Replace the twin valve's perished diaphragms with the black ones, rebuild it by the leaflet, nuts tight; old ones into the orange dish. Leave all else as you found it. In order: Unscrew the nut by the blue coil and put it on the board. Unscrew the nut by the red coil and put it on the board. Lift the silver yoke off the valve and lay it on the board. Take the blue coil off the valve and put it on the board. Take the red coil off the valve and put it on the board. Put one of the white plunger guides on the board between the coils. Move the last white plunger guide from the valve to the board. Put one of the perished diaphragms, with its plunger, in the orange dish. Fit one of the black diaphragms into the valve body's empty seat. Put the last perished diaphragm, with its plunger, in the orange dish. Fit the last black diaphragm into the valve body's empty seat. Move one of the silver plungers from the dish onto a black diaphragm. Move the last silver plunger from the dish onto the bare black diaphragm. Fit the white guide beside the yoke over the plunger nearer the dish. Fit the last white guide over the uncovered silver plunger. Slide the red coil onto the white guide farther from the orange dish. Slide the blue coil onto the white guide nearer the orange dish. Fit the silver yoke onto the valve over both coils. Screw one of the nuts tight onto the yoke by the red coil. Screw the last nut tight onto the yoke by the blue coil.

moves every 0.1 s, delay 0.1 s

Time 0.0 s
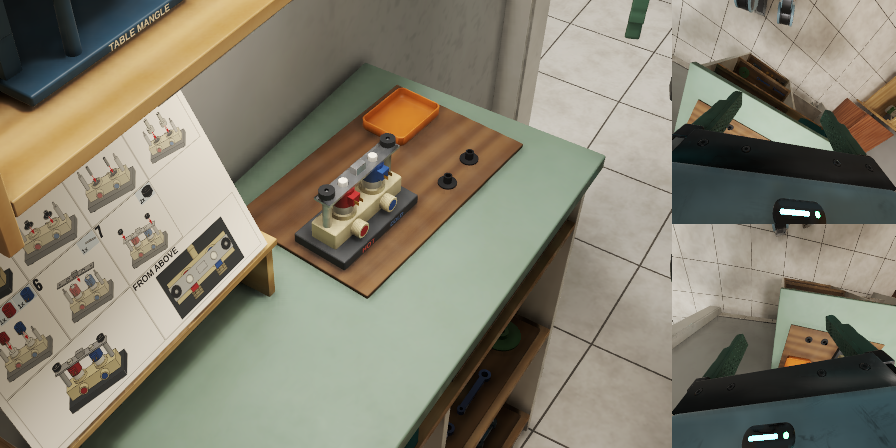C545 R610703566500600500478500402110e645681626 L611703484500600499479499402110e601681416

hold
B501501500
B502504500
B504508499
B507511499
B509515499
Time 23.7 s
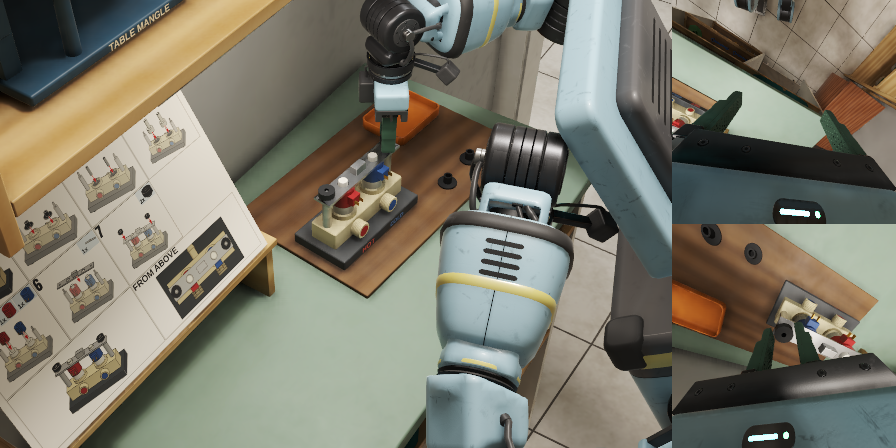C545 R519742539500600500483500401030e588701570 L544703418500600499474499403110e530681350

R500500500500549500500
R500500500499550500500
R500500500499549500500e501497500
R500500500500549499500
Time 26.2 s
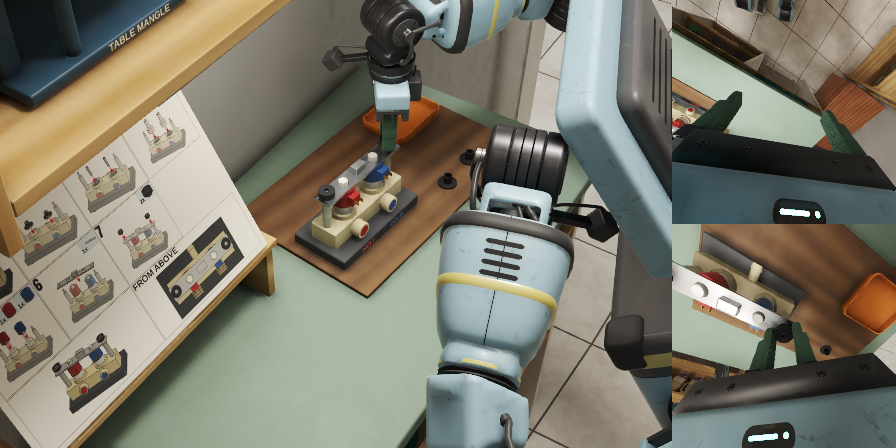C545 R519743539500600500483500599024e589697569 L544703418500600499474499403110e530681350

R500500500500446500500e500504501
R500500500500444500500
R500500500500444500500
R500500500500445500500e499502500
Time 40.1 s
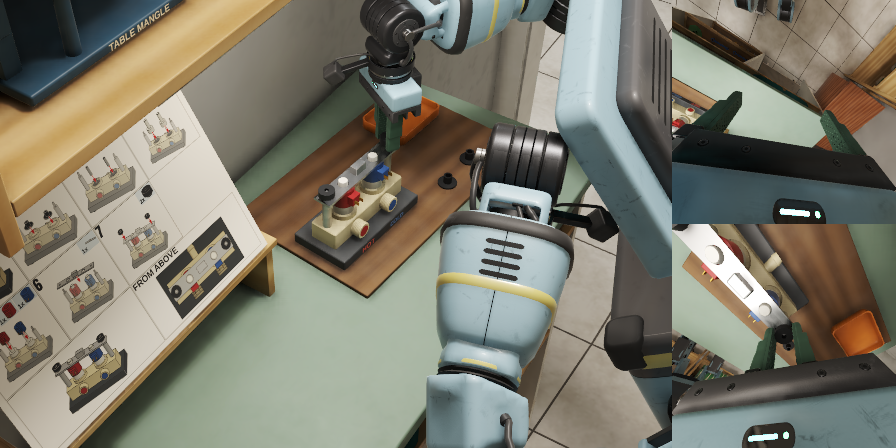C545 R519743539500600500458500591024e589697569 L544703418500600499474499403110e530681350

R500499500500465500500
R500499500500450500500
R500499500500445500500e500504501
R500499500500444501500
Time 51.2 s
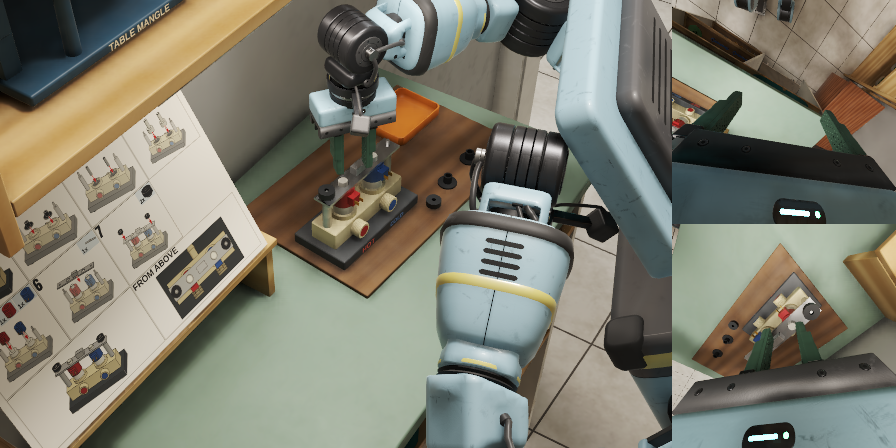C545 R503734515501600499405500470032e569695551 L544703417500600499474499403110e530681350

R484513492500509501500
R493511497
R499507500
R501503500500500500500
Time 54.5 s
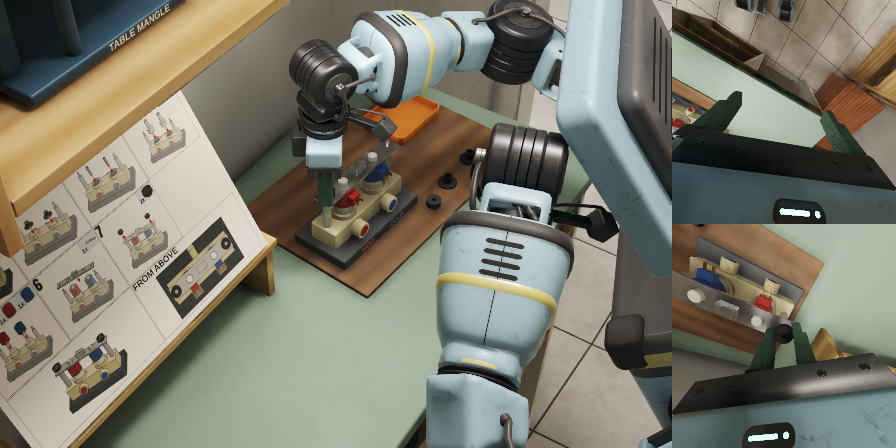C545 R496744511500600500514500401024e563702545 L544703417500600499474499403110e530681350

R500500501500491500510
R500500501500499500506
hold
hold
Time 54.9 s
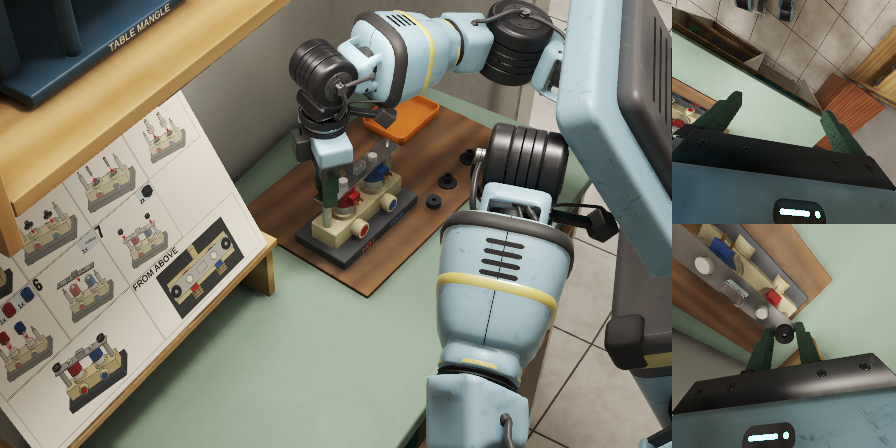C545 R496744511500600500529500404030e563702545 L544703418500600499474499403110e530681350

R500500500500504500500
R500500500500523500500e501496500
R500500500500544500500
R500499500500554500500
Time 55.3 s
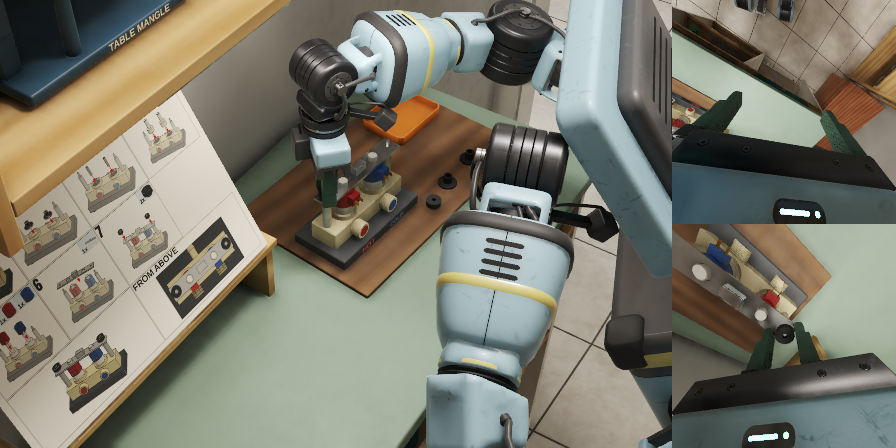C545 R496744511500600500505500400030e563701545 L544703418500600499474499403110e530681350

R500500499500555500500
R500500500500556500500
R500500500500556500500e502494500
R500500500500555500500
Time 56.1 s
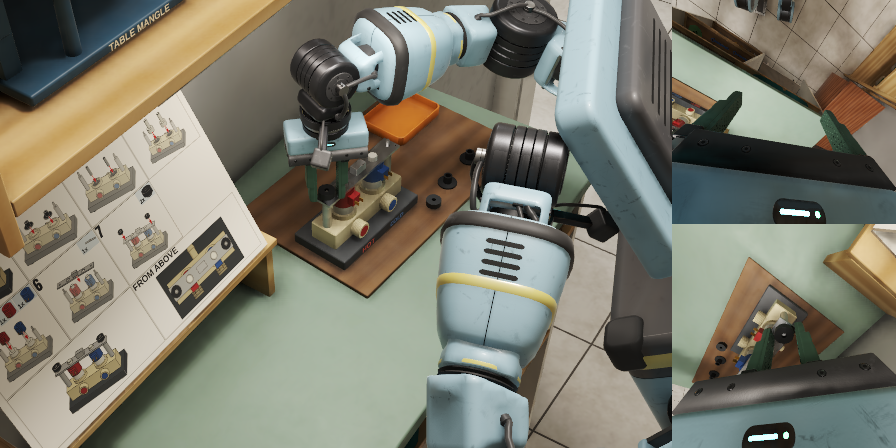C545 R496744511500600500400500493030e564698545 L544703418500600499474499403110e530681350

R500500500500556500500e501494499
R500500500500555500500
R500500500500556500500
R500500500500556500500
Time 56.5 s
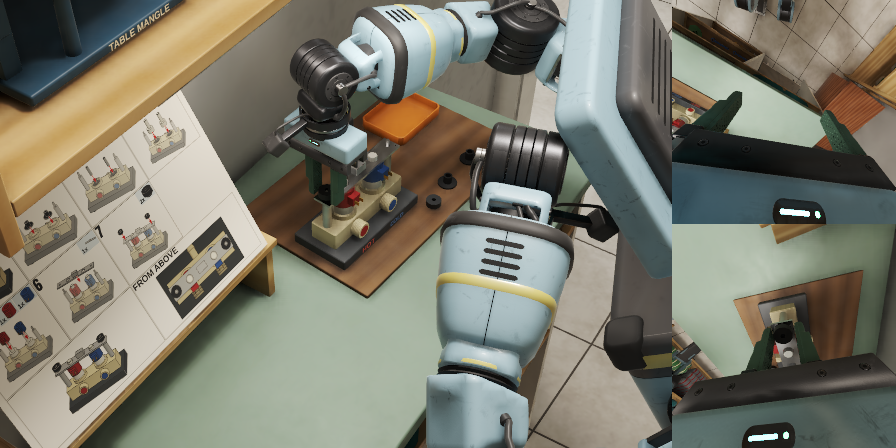C545 R496744511500600500428500570030e564696544 L544703418500600499474499403110e530681350

R500500500500552500500e502493499
R500500500500533500500
hold
hold
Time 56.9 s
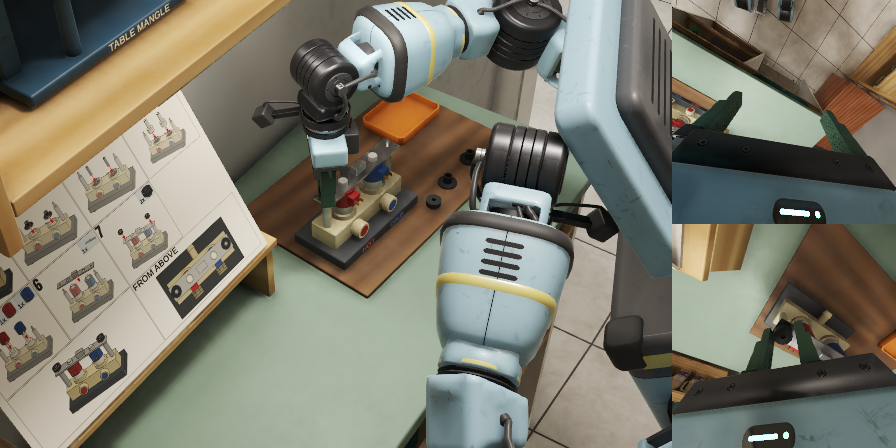C545 R496744511500600500490500599030e565694544 L544703418500600499474499403110e530681350

R500500500500500500489
hold
hold
hold
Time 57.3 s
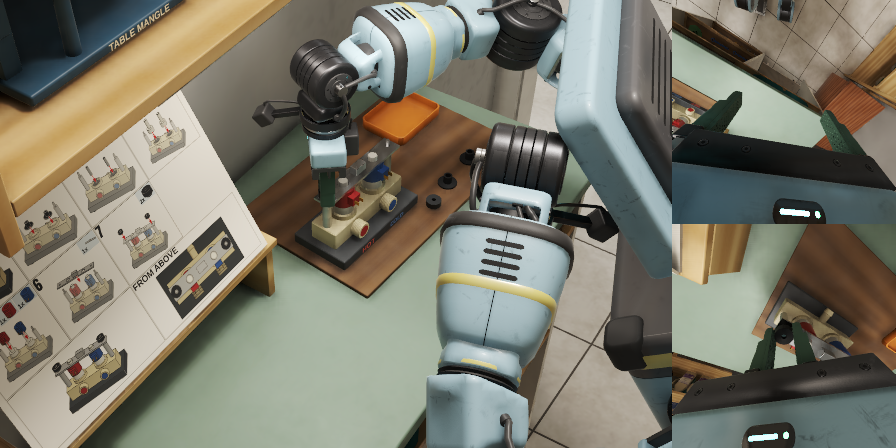C545 R496744511500600500491500600024e565694544 L544703417500600499474499403110e530681350

R500500501500496500500
R500500501500477500500
R500499501500456500500
R500499501500446500500
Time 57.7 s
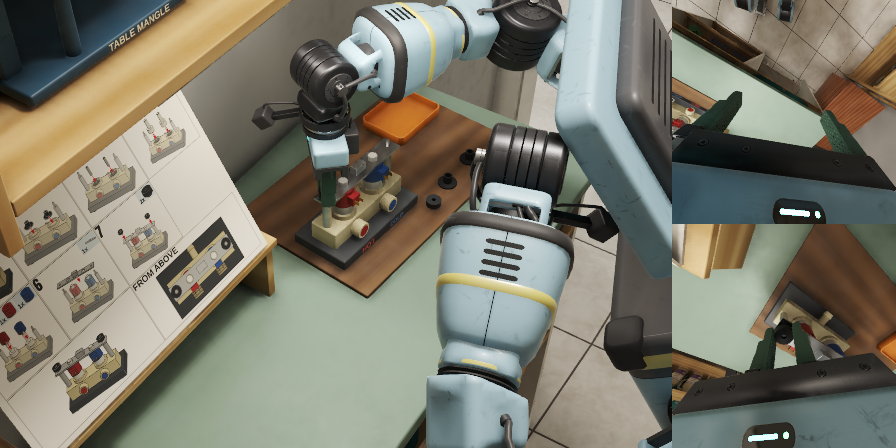C545 R496744511500600500477500597024e565695544 L544703417500600499474499403110e530681350

R500499501500445500500
R500499501500444500500
R500499501500444500500e501501501
R500499501500445500500
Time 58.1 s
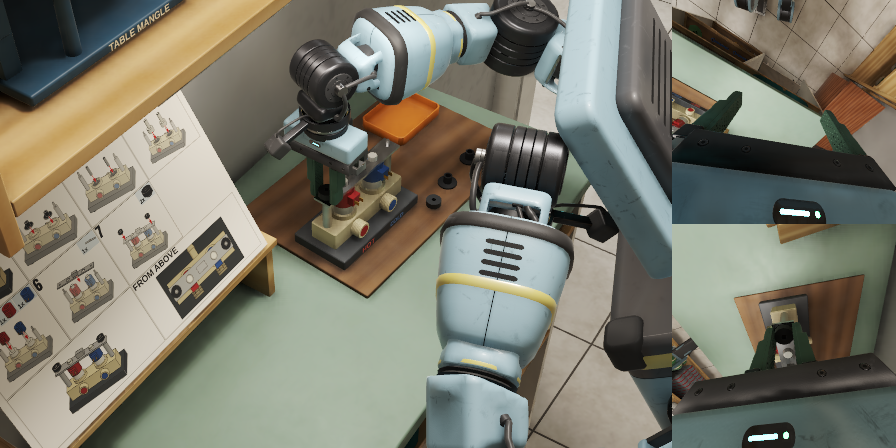C545 R496744511500600500413500549024e564697544 L544703417500600499474499403110e530681350

R500499501500444500500
R500499501500444500500
R500499501500444500500
R500499501499445500500
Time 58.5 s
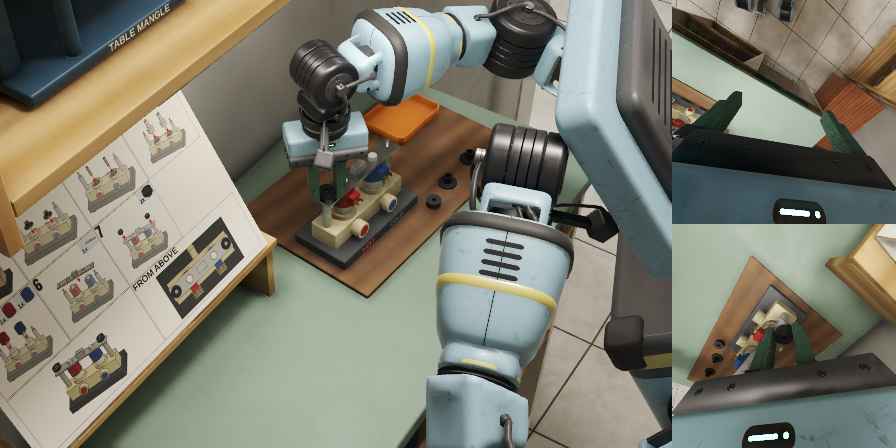C545 R496744511500600500405500468024e564699545 L544703417500600499474499403110e530681350

R499499501499445500500
R499499501500445501500e501500501
R499499501500444501500
R499499501500444501500
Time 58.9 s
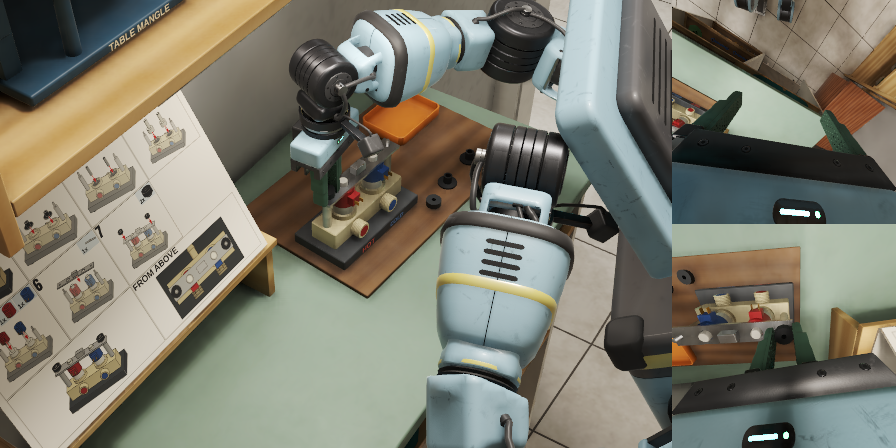C545 R496744511500600500460500409024e563700545 L544703417500600499474499403110e530681350

R499499501500448501500
R500499501500468500500
R500499501500488500500
hold
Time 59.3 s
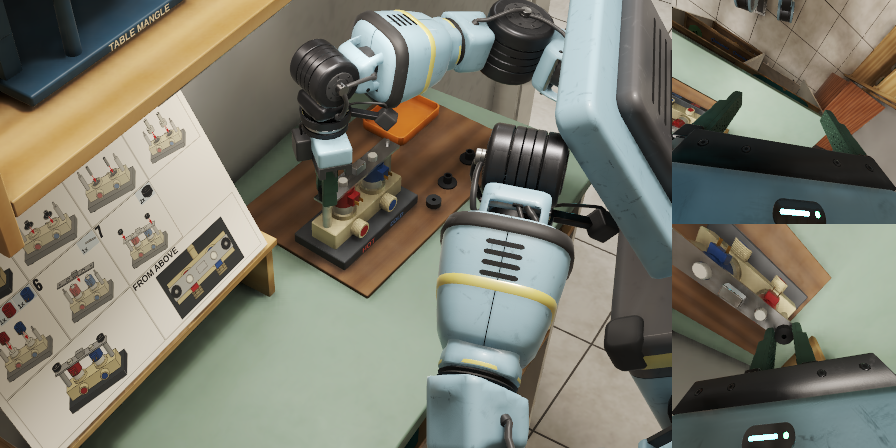C545 R496744511500600500527500404024e563702545 L544703417500600499474499403110e530681350

hold
R500500500500500500500
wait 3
R500500500500500500510
R500500500500500500506
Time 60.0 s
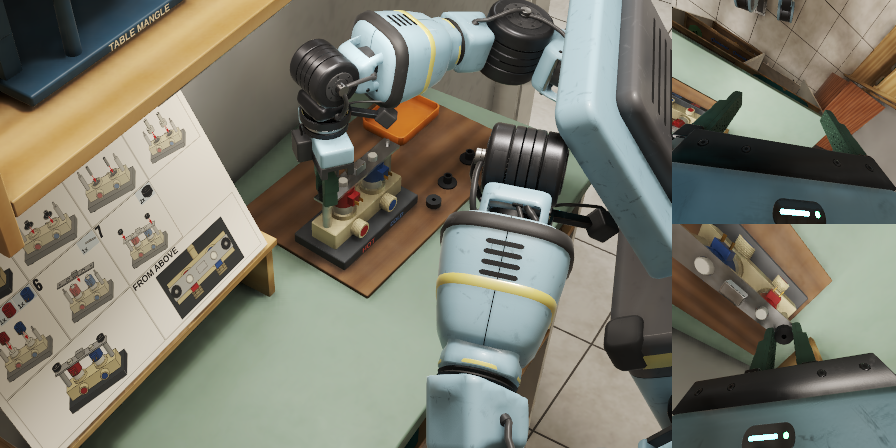C545 R496744511500600500530500405024e563702545 L544703418500600499474499403110e530681350

hold
hold
R500500500500502500500
R500500500500518500500
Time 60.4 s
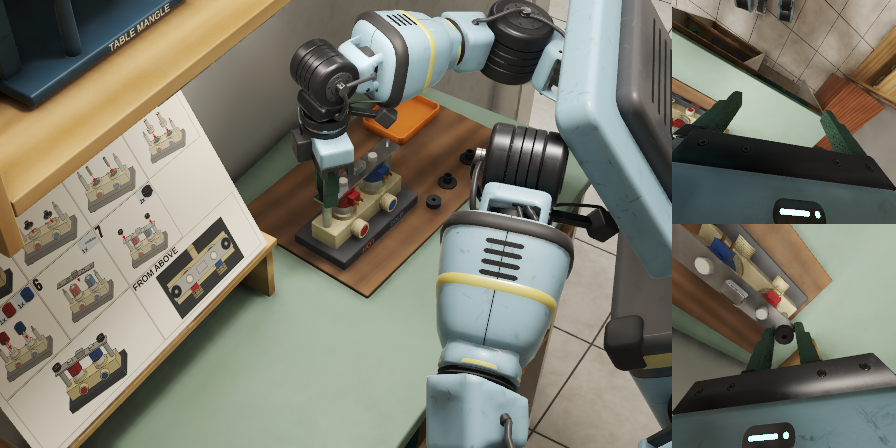C545 R496744511500600500530500405030e563702545 L544703418500600499474499403110e530681350

R500499500500537500500
R499499500500547500500
R499500500500549500500
R500500500500549500500
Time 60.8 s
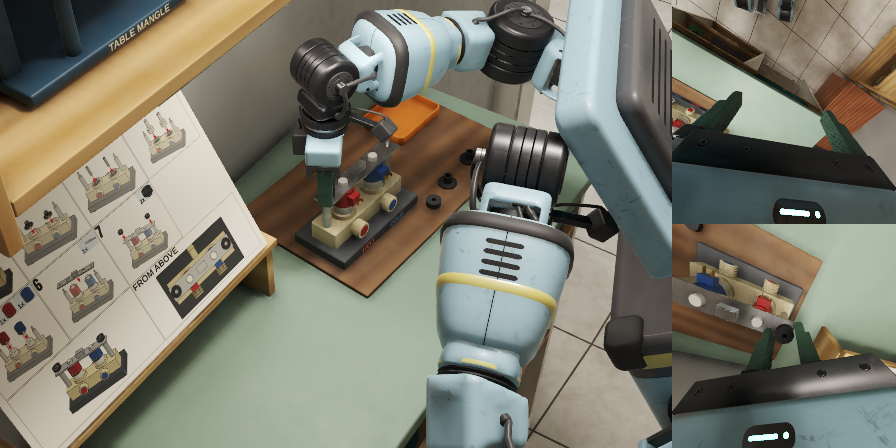C545 R496743511500600500484500401030e563701545 L544703418500600499474499403110e530681350

R501500500500549500500
R500500500500549500500e502494500
R500500500500550500500
R500499499500550500500
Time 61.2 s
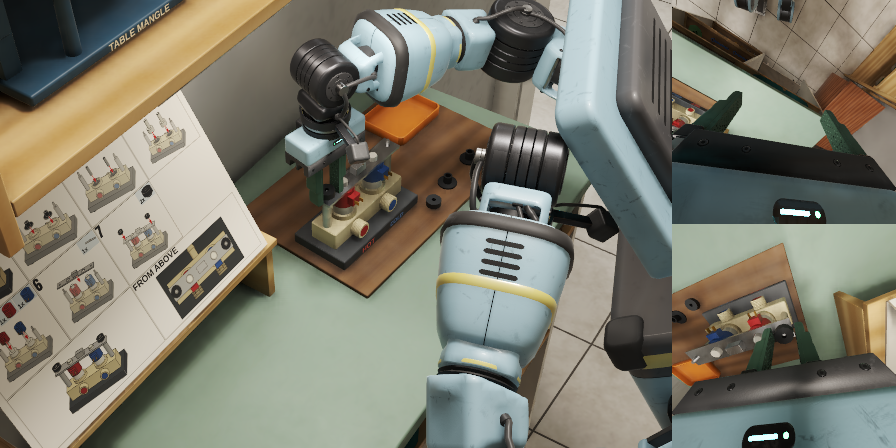C545 R496744511500600500422500437030e564700545 L544703418500600499474499403110e530681350

R500500499499549500500
R500500500500549500500
R500500501500550500500
R500500500500550500500
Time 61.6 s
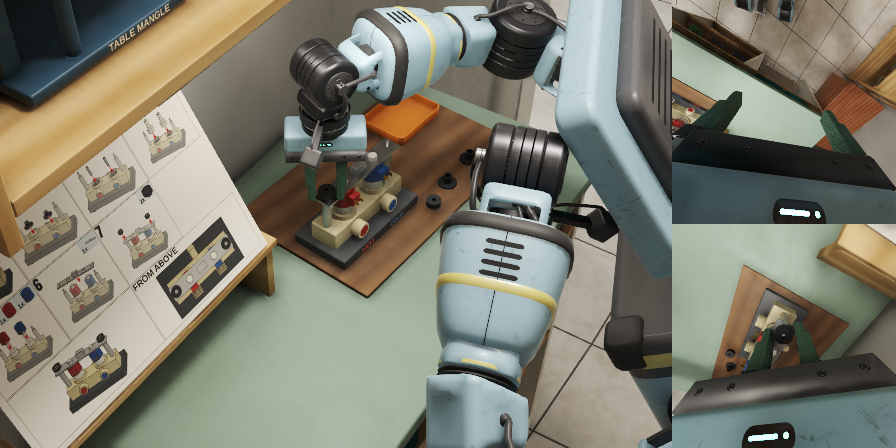C545 R496743511500600500400500507030e564699545 L544703418500600499474499403110e530681350

R500500500500550500500
R500500500500550500500e501494499
R500500500500549500500
R500500500500549500500
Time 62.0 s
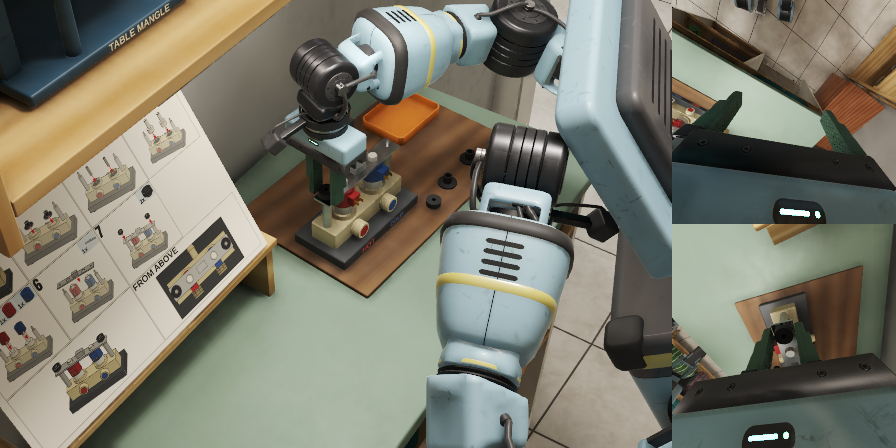C545 R496743511500600500431500573030e564697544 L544703418500600499474499403110e530681350

R500500500500548500500
R500500500500533500500
R500500500500514500500
hold
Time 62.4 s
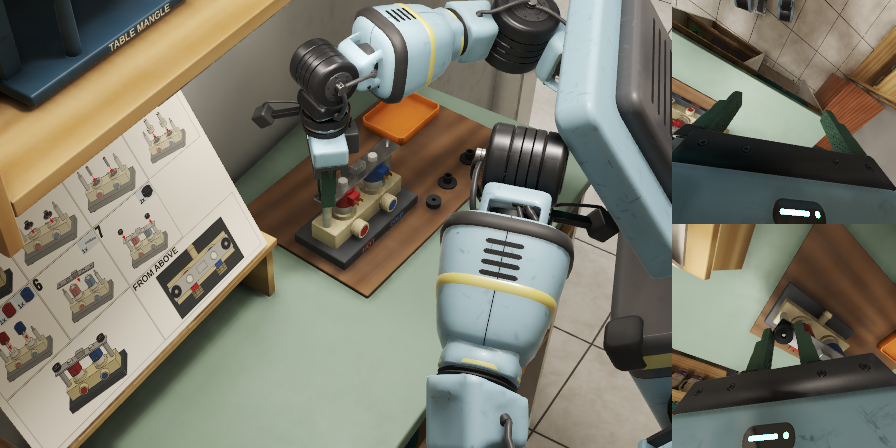C545 R496743511500600500489500599030e564696544 L544703418500600499474499403110e530681350

R500500500500500500489
hold
hold
hold
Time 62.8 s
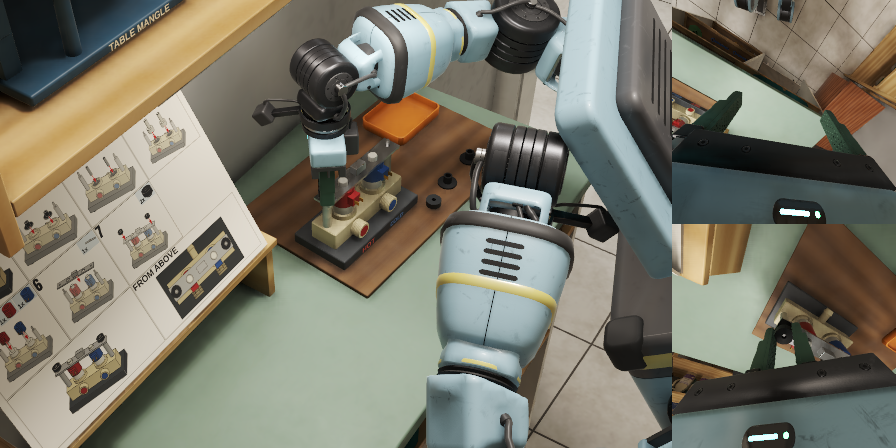C545 R496743511500600500491500600023e564696544 L544703418500600499474499403110e530681350

R500500500500498500500
R500500500500481500500
R500500500500459500500
R500500500500447500500e500500500
R500500500500444500500
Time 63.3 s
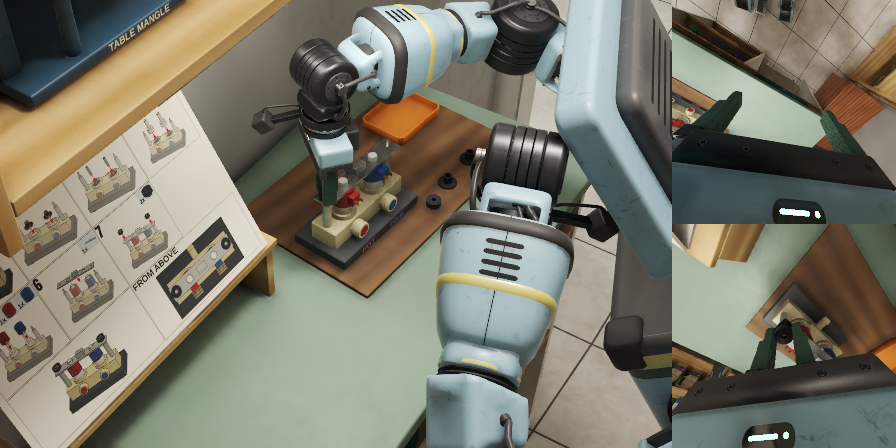C545 R496743511500600500462500593023e564697544 L544703418500600499474499403110e530681350

R500500500500445500500
R500500500500445500500
R500500500500444500500
R500500500500444500500
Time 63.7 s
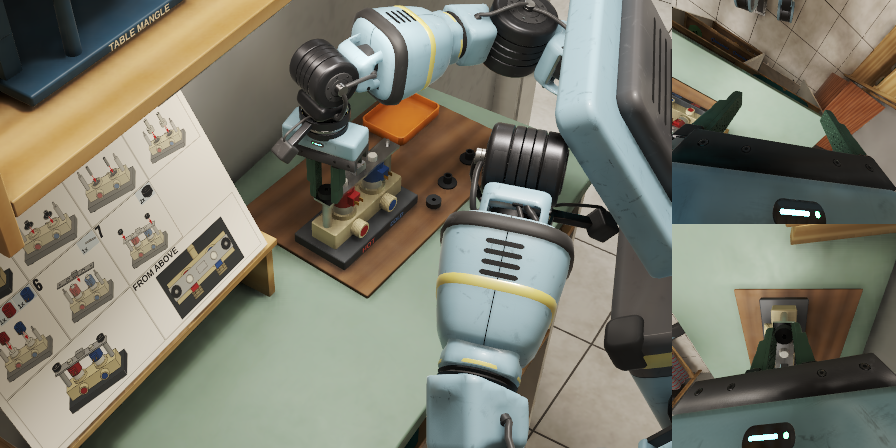C545 R496743511500600500406500535023e564698544 L544703418500600499474499403110e530681350

R500500500500445500500
R500500500500445500500
R499500500500444500500e500502500
R499499500500445500500
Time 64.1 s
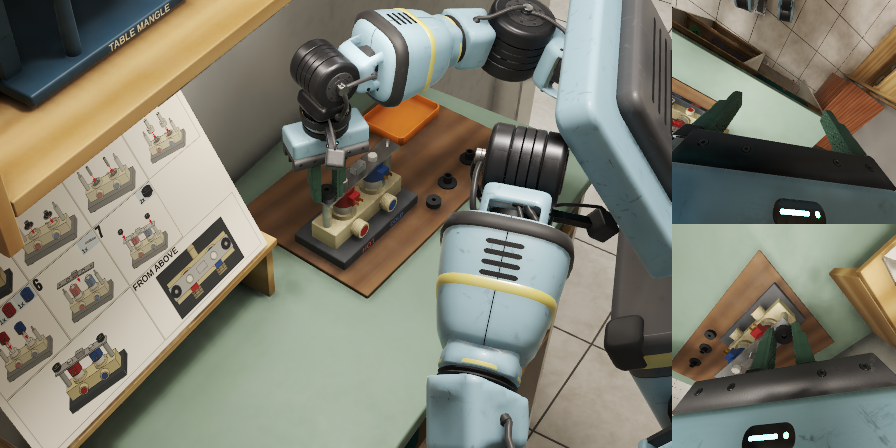C545 R496743511500600500412500453023e564700545 L544703418500600499474499403110e530681350

R499499500500444500500
R499499500500444500500
R499499500500445500500
R499499500500446500500e499500499
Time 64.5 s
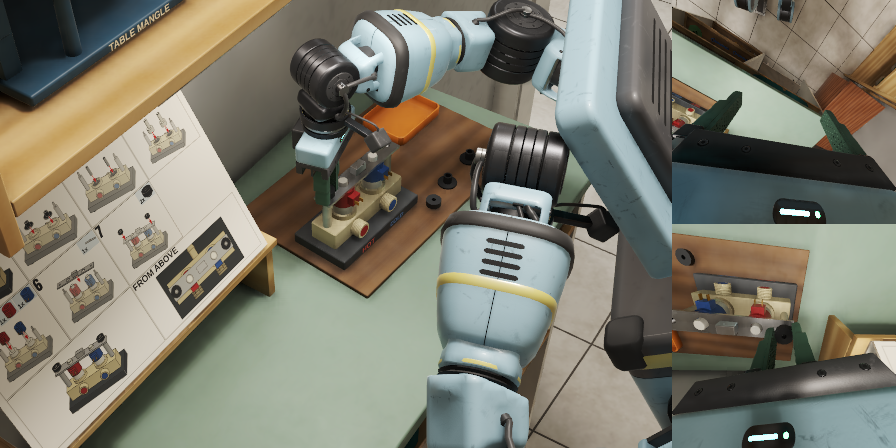C545 R496743511500600500475500403023e563701545 L544703418500600499474499403110e530681350

R499499500500462500500
R499499500500485500510
R499499500500497500507
hold
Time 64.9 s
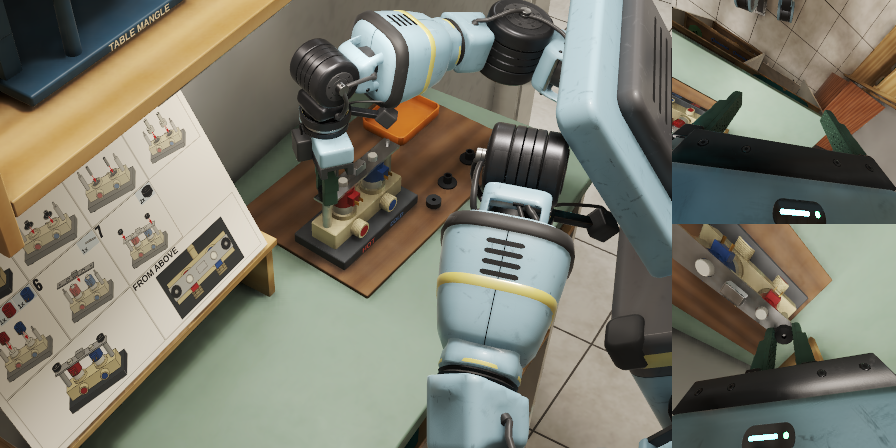C545 R496743511500600500529500404025e563702545 L544703418500600499474499403110e530681350

R500500499
R500500499500502500500
R500500500500519500500
R500500500500541500500
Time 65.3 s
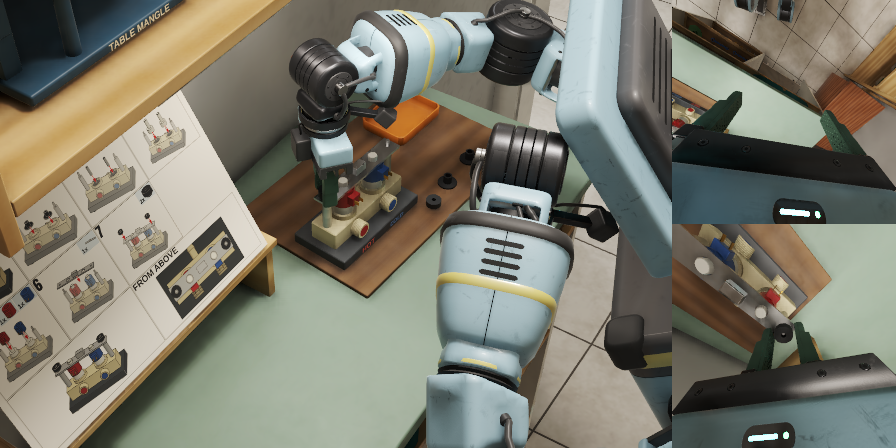C545 R496743510500600500528500404030e563702545 L544703418500600499474499403110e530681350

R500500500500553500500
R500501500500555500500
R500501500500556500500e503495501
R501500500500556500500
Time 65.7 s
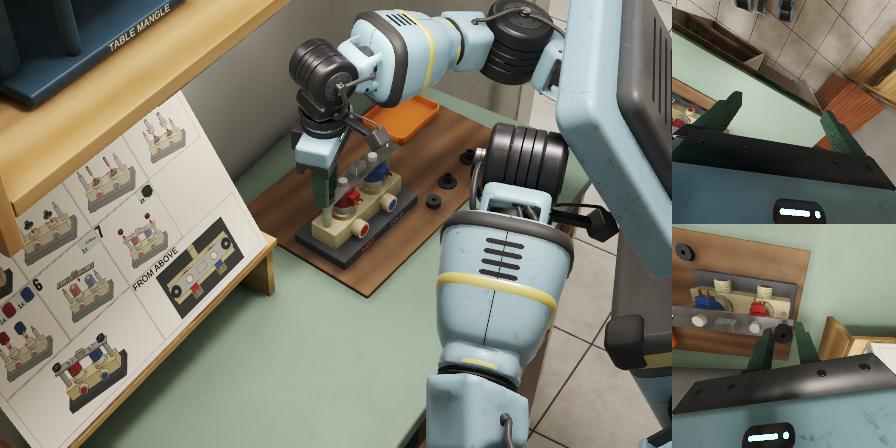C545 R496743510500600500450500413030e563700544 L544703418500600499474499403110e530681350

R501499500500556500500
R500499500499555500500
R500500500499555500500
R500501501500556500500
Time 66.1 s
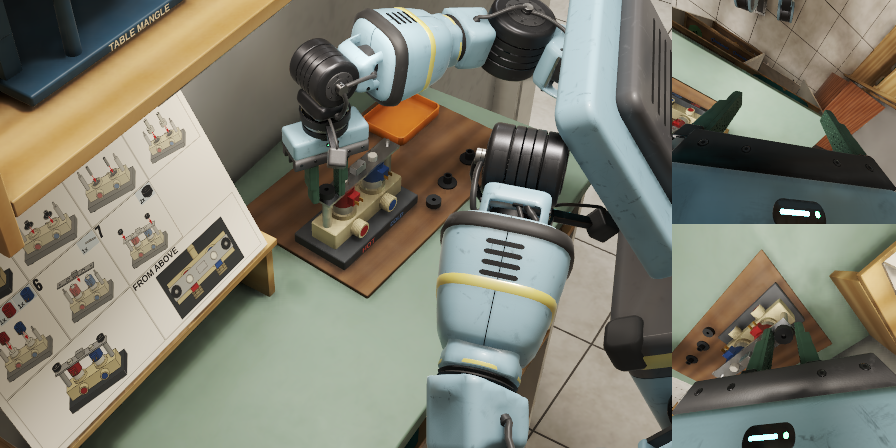C545 R496743510500600500405500469030e564699545 L544703418500600499474499403110e530681350

R500501500500555500500e500494499
R500500500500556500500
R500499500500556500500
R500500500500555500500
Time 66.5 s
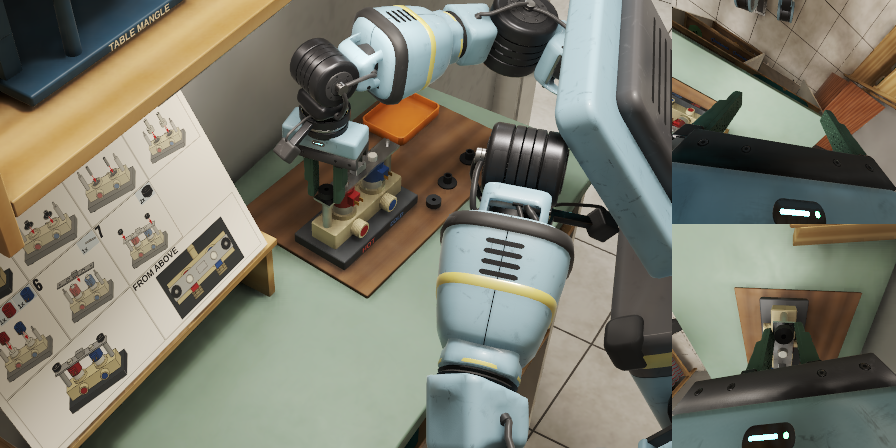C545 R496743511500600500413500550030e564697545 L544703418500600499474499403110e530681350

R500500500500555500500
R500500500500554499500
R500500500500537500500
R500500500500515500500
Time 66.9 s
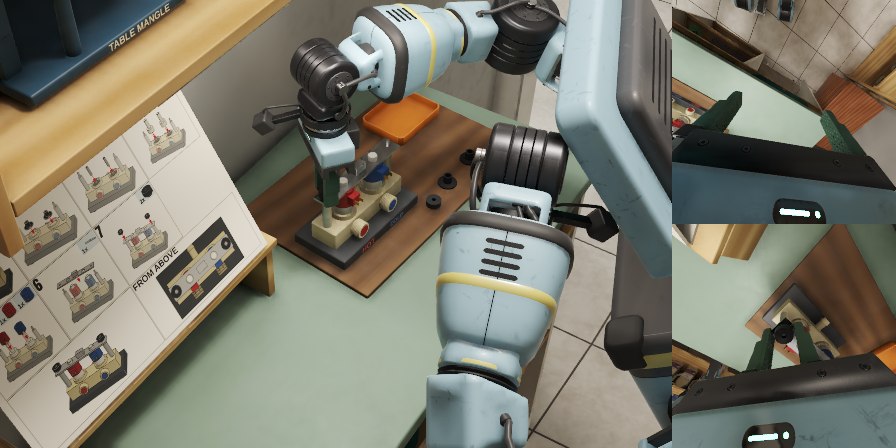C545 R496743511500600500478500597030e564696544 L544703418500600499474499403110e530681350

R500500500500503500500
R500500500500500500489
hold
hold
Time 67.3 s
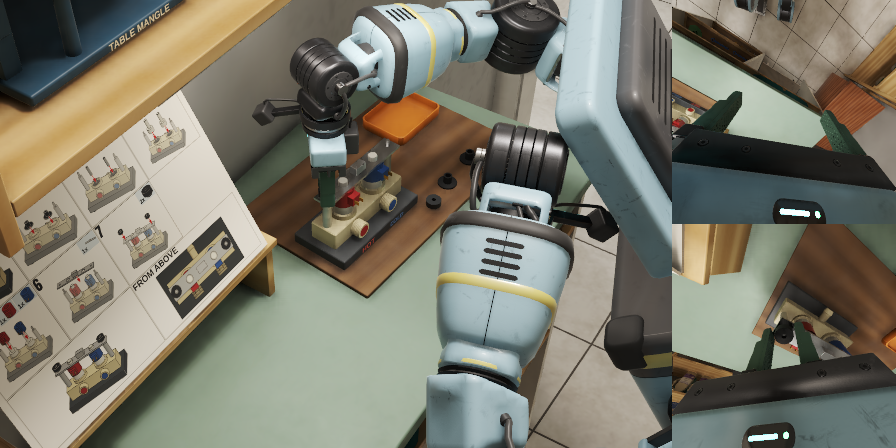C545 R496743511500600500491500600024e564696544 L544703418500600499474499403110e530681350

hold
R500500500500498500500
R500500500500481500500e500497499
R500500500500459500500
R500500500500447500500
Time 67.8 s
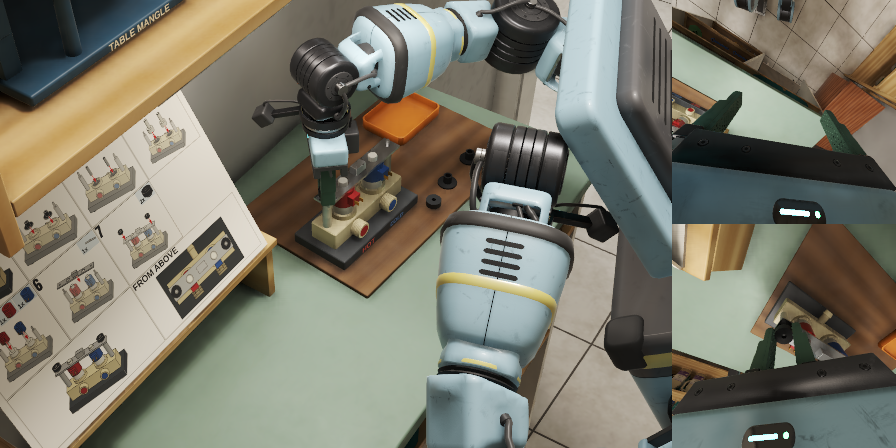C545 R496743511500600500471500596023e564696544 L544703418500600499474499403110e530681350

R500500500500445500500
R500500500500445500500
R500500500500444500500
R500500500500445500500
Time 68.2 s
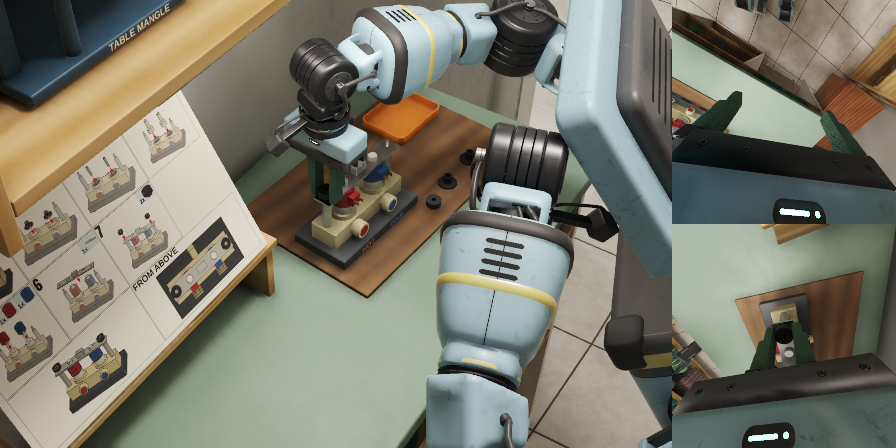C545 R496743511500600500415500553023e564698544 L544703418500600499474499403110e530681350

R500500500500445500500
R500500500500444500500e500501500
R500500500500444500500
R499500500500444500500
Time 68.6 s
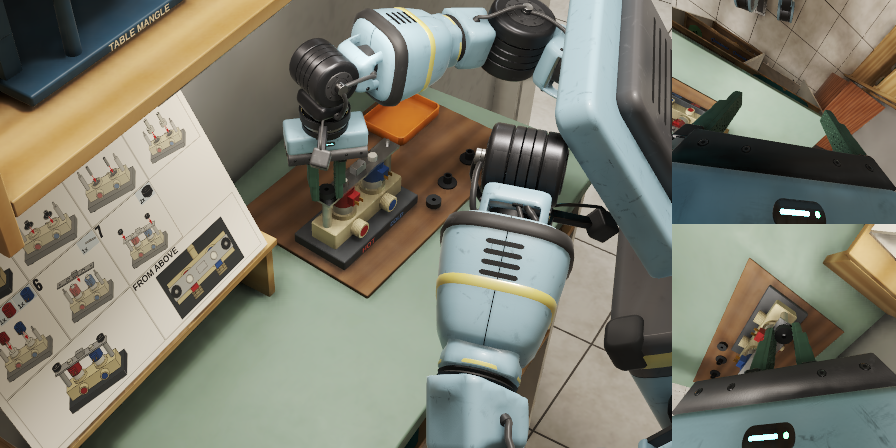C545 R496743511500600500404500473023e564699545 L544703418500600499474499403110e530681350

R499500500499444500500
R499499500499444500500
R499499500500444501500
R500499499500444501500e501499501
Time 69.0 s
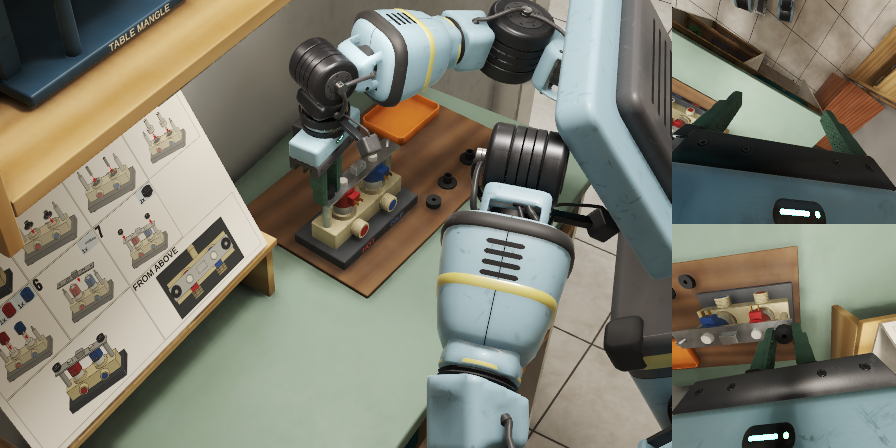C545 R496743511501600500455500410023e563701545 L544703418500600499474499403110e530681351

R500499499500446500500
R500500500500463500500
R500500500500485500500
hold
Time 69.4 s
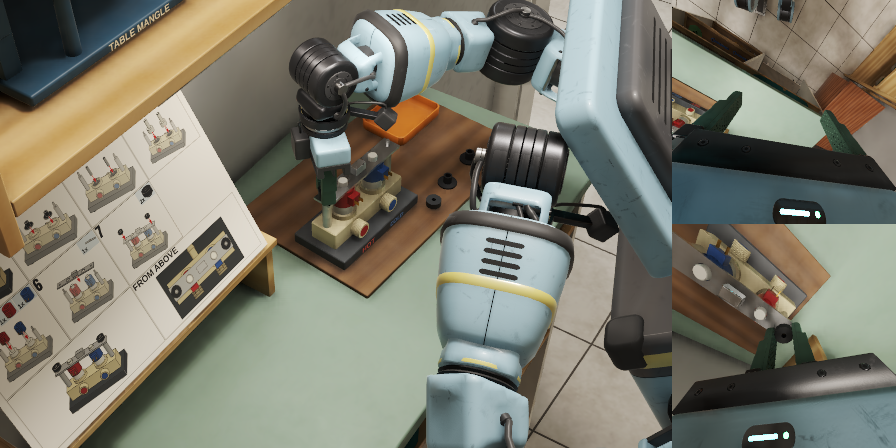C545 R496743511500600500526500403022e563701545 L544703418500600499474499403110e530681350

hold
R500500500500500500510
R500500500500500500507
hold
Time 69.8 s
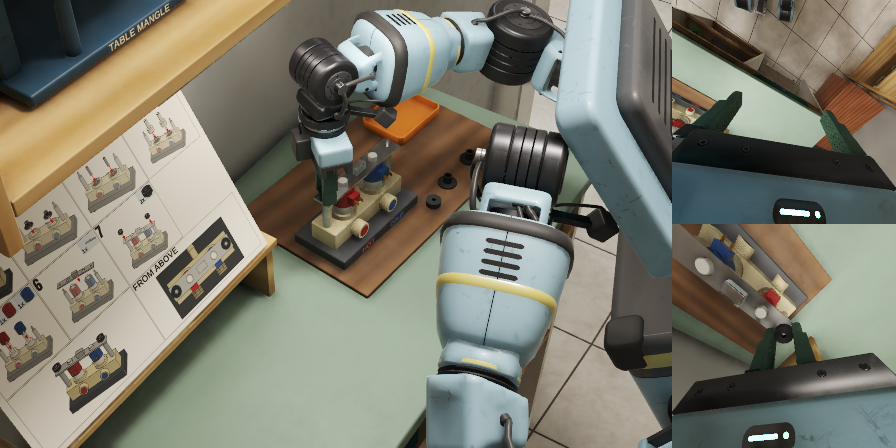C545 R496743511500600500529500404031e563701545 L544703418500600499474499403110e530681350

hold
R500500500500508500500
R500500500500530500500
R500500500500548500500
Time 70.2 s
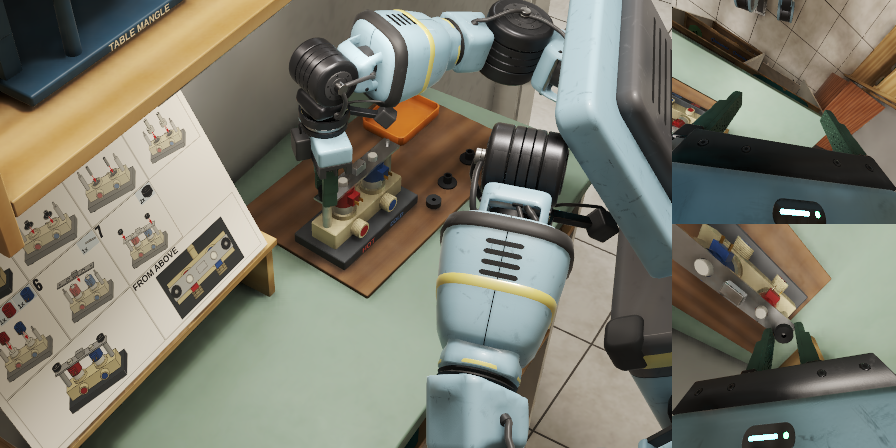C545 R496743511500600500524500403029e563701545 L544703418500600499474499403110e530681350

R500500500500555500500
R500500500500556500500
R500500500500555500500
R501500500500555500500e501494500
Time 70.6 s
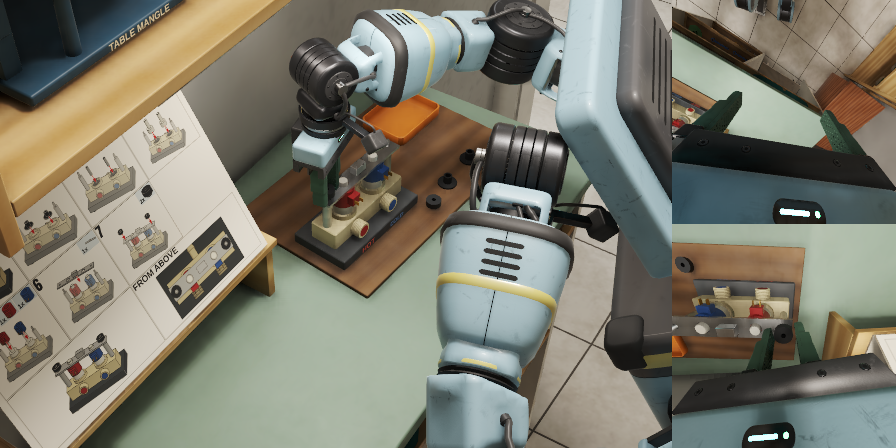C545 R496743511500600500450500414029e563701545 L544703418500600499474499403110e530681350

R501500500500555500500
R500499500500556500500
R500500500500556500500
R500500500500556500500
